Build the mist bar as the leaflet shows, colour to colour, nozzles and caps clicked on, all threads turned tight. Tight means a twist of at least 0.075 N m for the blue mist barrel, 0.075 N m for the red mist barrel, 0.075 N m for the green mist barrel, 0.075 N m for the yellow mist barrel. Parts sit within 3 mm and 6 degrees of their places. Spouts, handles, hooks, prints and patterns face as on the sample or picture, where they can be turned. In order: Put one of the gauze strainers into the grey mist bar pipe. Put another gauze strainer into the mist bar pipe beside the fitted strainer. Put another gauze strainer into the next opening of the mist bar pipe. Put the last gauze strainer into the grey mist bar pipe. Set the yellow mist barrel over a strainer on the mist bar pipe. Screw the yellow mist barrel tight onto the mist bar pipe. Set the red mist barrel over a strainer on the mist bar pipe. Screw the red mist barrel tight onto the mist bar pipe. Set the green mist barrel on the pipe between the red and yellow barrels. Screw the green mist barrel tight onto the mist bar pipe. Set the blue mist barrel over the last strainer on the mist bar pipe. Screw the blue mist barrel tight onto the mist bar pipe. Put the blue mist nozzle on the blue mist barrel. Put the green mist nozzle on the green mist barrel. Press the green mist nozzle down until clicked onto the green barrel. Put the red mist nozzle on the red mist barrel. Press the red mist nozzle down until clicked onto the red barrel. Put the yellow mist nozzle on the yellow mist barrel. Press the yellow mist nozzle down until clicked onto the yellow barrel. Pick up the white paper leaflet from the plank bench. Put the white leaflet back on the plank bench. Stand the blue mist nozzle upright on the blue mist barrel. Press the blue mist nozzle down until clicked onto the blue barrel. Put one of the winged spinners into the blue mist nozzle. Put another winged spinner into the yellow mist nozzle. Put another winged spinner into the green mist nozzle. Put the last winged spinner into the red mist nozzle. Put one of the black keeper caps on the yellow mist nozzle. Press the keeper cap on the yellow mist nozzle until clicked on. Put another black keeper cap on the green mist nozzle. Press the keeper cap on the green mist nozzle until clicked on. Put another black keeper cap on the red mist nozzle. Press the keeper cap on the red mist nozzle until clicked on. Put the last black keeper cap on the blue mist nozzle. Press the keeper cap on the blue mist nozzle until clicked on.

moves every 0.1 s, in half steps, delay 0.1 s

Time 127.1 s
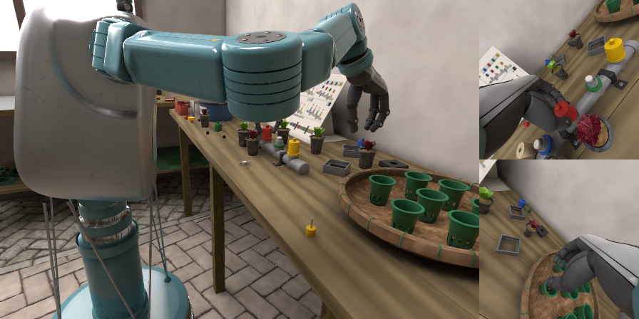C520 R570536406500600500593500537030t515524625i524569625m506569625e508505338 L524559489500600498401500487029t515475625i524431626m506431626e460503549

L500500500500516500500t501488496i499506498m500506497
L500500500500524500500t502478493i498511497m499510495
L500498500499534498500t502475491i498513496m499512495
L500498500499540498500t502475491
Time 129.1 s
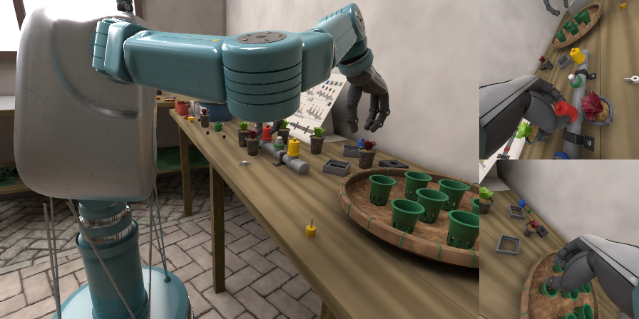C520 R570536406500600500593500537030t515524625i524569625m506569625e508505338 L525559489500600498414501551025t515472624i524432625m506433625e454501555

L499498498499524498500
hold
hold
Lt501486496i499508498m500507497
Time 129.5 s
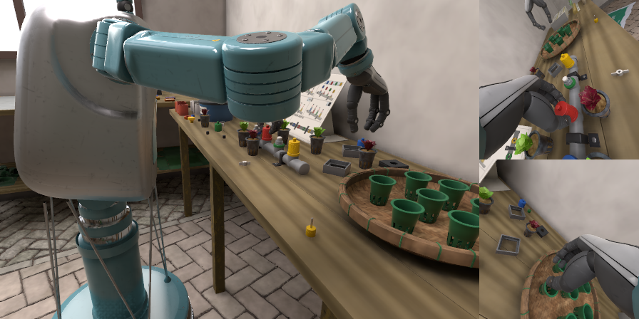C520 R570536406500600500593500537030t515524625i524569625m506569625e508505338 L525559489500600498423502564026t515473624i524432625m507432625e454502555

Lt500495499i500503499m500502499
Lt500501500i500499500m500499500
Lt500501500i500499500m500499500
L497498499t500501500i500498500m500498500
Lt500502500i500498500m500498500
Lt500506500i500494500m500494500
Li500496500
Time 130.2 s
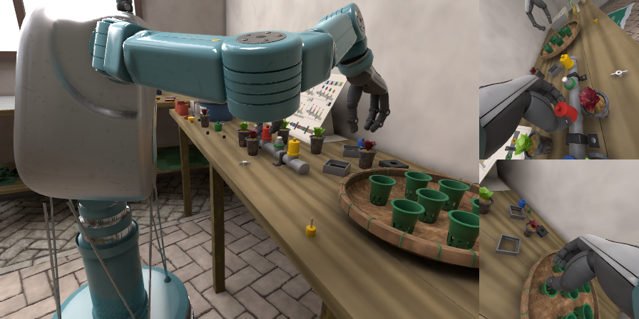C520 R570536406500600500593500537030t515524625i524569625m506569625e507505338 L524559489500600498423502564031t515476624i524429625m507429626e454502555

hold
hold
Li499500500
L503500498
L505500497
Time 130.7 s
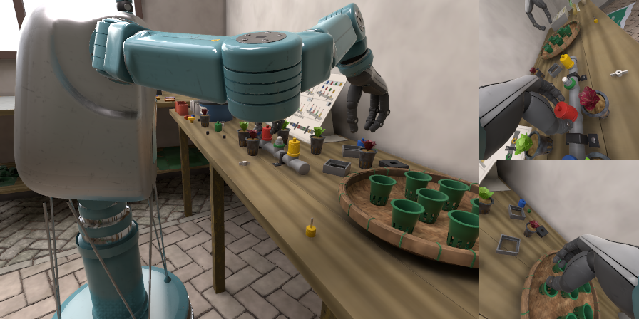C520 R570536406500600500593500537030t515524625i524569625m506569625e508505338 L524559489500600498423502564040t515481624i524426625m507425626e454502555

L507498496
L508498497501498502500
L511498502501486502500
L512500507500470500500e503486498
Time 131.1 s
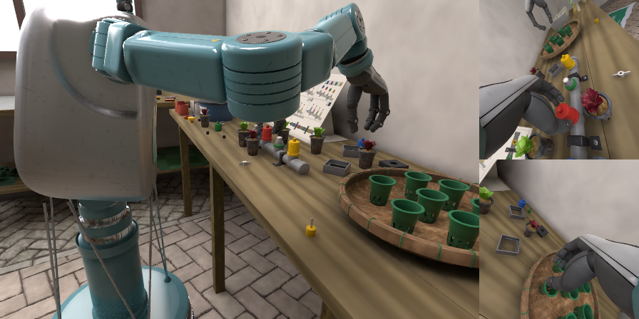C520 R570536406500600500593500537030t515524625i524569625m506569625e508505338 L526559489500600498422501562040t515481624i524426625m507425626e455501554

L514500510500464500500
L515500512500462500500
L515500512500462500500
L514500510500464500500
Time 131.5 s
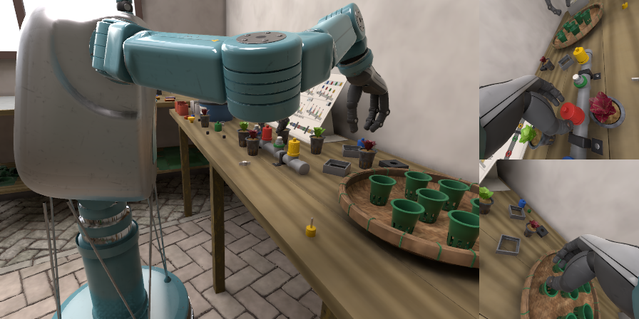C520 R570536406500600500593500537030t515524625i524569625m506569625e508505338 L529559491500600498410501543042t515482624i524426625m507425626e456500553

L513500509500464500500
L510500505500462500500t501498500
L508500505500462500500
L508502505500462500500t502497500e515496486
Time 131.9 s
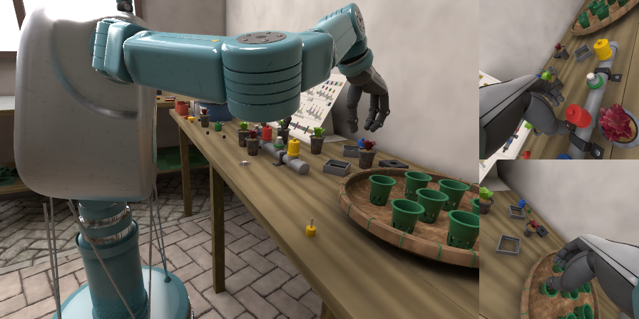C520 R570536406500600500593500537030t515524625i524569625m506569625e508505338 L531559493500600498401501516043t514483624i524426625m507425626e458501552

L509502504501464502500t503496500
L511500502501466502500
L506500498500478500500t505495500
hold
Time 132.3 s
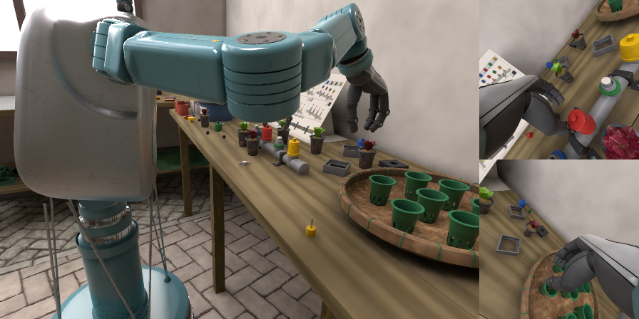C520 R570536406500600500593500537030t515524625i524569625m506569625e508506339 L533559494500600499401500489043t512484624i524426625m507425626e461500548

Lt507494500
Lt508494500
L502500496t506494500i500502500m500503500
L500500504t504495499i500501500m500502499
L500500514t504486498i500505499m500506498
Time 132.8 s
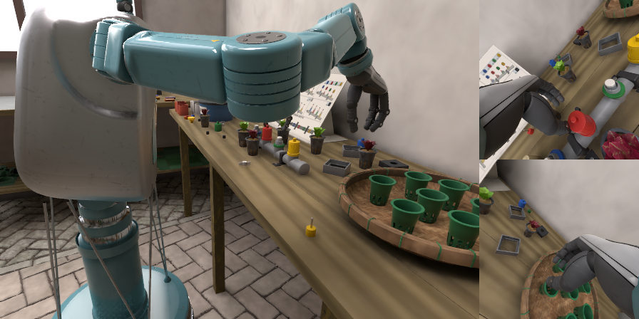C520 R570536406500600500593500537030t515524625i524569625m506569625e508506338 L533559495501600499401500486042t512482624i524426625m507425626e461500548

L495498518t504479495i499509498m499510497
L488496515t502481495i499510498m499510497
L469498500t499509502i501497501m500496502
L455504481
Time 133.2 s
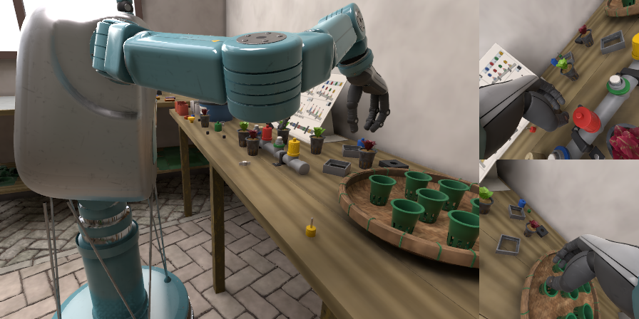C520 R570536406500600500593500536030t515524625i524569625m506569625e508506338 L531558498501600498401500486010t516461620i523436623m506436622e458500551

L461506461
L479502452e519498481
L492500465e517494482
hold
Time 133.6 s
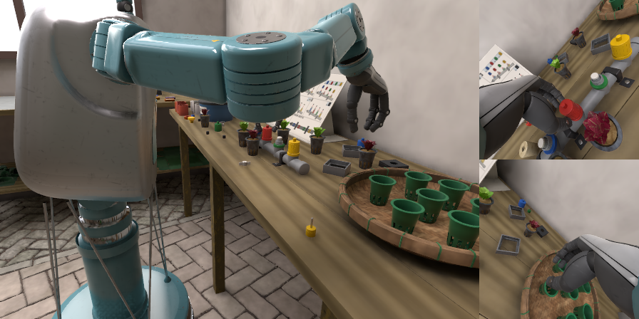C520 R570536406500600500593500536030t515524625i524569625m506569625e508505338 L524559490501600498401501486034t515478624i524429625m506428626e461500549

hold
hold
hold
hold
L500500500500502500500t501494500i500504500m500505500
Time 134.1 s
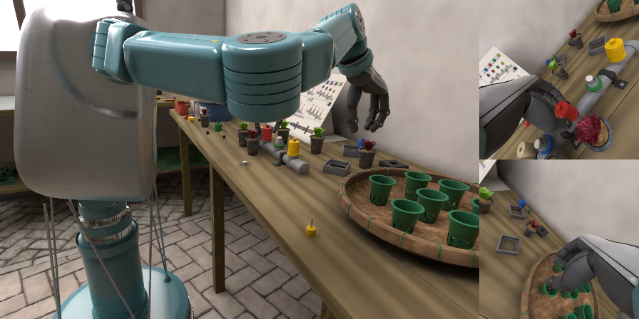C520 R570536406500600500593500537030t515524625i524569625m506569625e508505338 L524559489501600498401500486035t515478624i524428625m506428626e461500549

L500500500500504500500
L500500500500506500500t500495500i500504500m500506500
L500500500500510500500t500498499i499501500m500501499
L500500500500518500500t501488496i499506498m500505497
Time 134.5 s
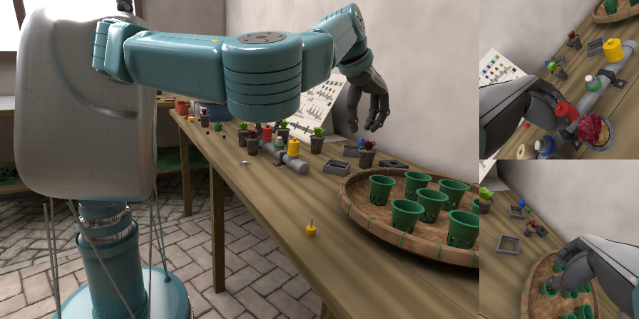C520 R570536406500600500593500537030t515524625i524569625m506569625e508505338 L524559489501600498401500490027t515474625i524431625m506432626e460500549

L500502500500528500500t502478493i498511497m500510496
L500500500500538500500t501478493m500510496
L500500500499542498500t500476492i499512497m500510496
L501500497499528498500t498475491i499513496m500511496
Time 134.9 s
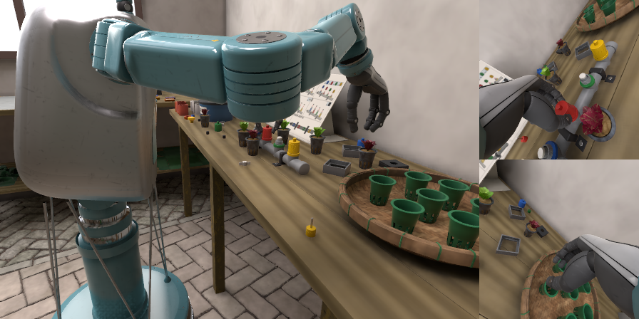C520 R570536406500600500593500537030t515524625i524569625m506569625e508505338 L524559490500600499401500512024t519472624i523431625m506434624e458500552

Lm500510496
L500498496t496475491
hold
Lt496481494i499510498m500507498
Lt498494498i500503499m500502499
Lt500501500i500499500m500499500
L500496496t500501500i500499500
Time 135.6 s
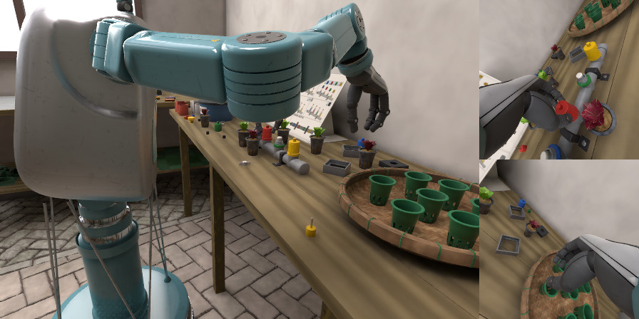C520 R570536406500600500593500537030t515524625i524569625m506569625e508505338 L524559490501600498402501520025t520473624i524430625m505434625e456500553

L500492496t500501500i500498500m500498500
L499482498t500502500i500498500m500498500
L498468501t499506500i500494500m500494500e498474501
L495452508501494502500t497509500i500493500m501490500
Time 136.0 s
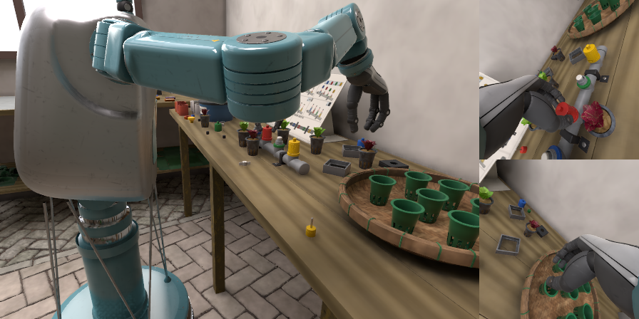C520 R570536406500600500593500536030t515524625i524569625m506569625e508505338 L524556489501600498402501520031t520475624i524428625m505430625e456498553

L487444517501488502500t497508500i500496500m501493500
L474454538500478500500t497505500
L464470556500468500500
L458482565500464500500
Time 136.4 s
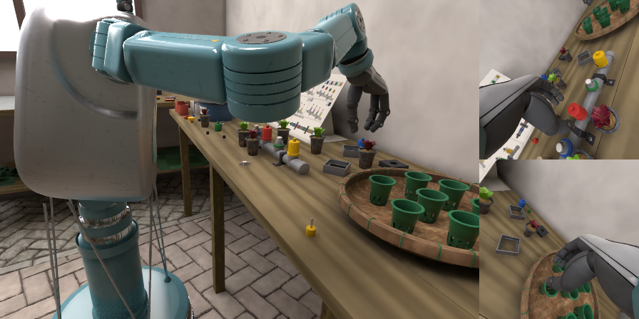C520 R570536406500600500593500537030t515524625i524569625m506569625e508505338 L521547493501600498401501511046t517483624i524423625m506422625e453493556

L456488566501464502500t499500500e454486529
L456490566501464502500
L456492566501466502500
L456494566501466502500
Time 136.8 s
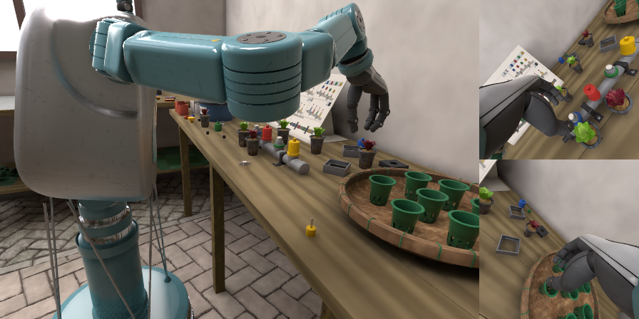C520 R570536406500600500593500537030t515524625i524569625m506569625e507505338 L511543509501600499402501481046t516484624i524423625m506422625e440491564

L456496566501464502500
L456498566501464502500
L456500566500464500500e450498518
L456502566500464500500
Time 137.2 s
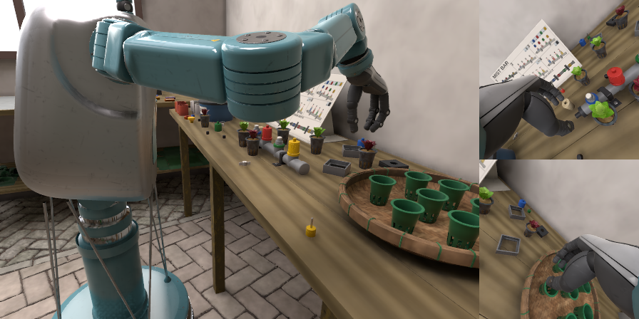C520 R570536406500600500593500537030t515524625i524569625m506569625e507505338 L502543524501600499410500456046t515484624i524423625m506422625e428491569

L456502566501466502500
L456506566501466502500
L456508566501464502500
L456510566501464502500
